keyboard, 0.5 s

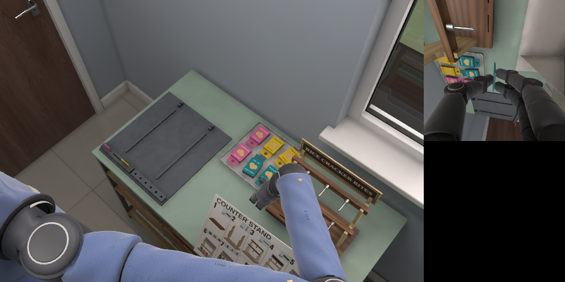R 121 1403 648, -15 94 30, -69 12 -72, 0, tips 0 -12 176, 15 11 178, -15 10 178. Base. Camera 1620, -4 85 53, 100 4 0

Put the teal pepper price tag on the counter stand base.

> d75 f23 s57
